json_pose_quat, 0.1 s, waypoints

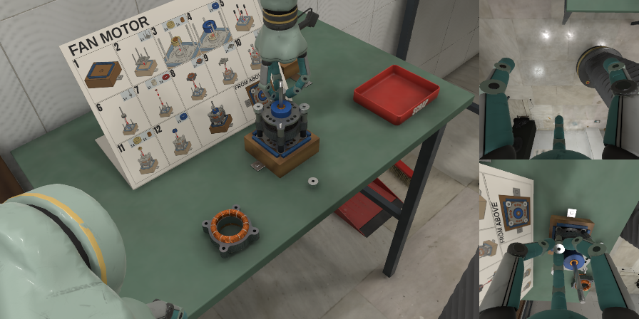R 586 -315 126, -1 0 -100, -59 80 0, 15, tips 0 -16 145, 13 8 145, -13 6 146. L 539 290 231, 0 0 -100, 0 -100 0, 142, tips 0 82 147, 71 -41 147, -71 -41 147. Base. Camera 377 362 676, 29 -63 -72, -93 -35 -7
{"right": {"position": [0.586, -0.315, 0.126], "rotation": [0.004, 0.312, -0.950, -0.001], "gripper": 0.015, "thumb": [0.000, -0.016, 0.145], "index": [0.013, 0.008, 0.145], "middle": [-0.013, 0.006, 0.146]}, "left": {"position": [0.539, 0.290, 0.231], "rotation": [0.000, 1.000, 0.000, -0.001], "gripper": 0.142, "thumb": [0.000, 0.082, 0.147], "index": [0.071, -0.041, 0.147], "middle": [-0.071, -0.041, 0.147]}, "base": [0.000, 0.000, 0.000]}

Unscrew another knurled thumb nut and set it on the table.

{"right": {"position": [0.587, -0.314, 0.127], "rotation": [0.000, 0.245, -0.969, 0.000], "gripper": 0.016, "thumb": [0.000, -0.017, 0.146], "index": [0.013, 0.007, 0.145], "middle": [-0.014, 0.006, 0.146]}, "left": {"position": [0.540, 0.291, 0.231]}, "base": [0.000, 0.000, 0.001]}
